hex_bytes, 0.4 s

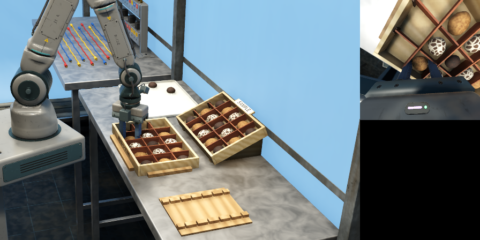R -130 825 1676, 1 100 0, 91 -1 -41, 43. Base. Camera 1706, 2 41 91, 100 -4 0

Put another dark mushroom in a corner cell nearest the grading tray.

8227F95BF8008008009C8800800800
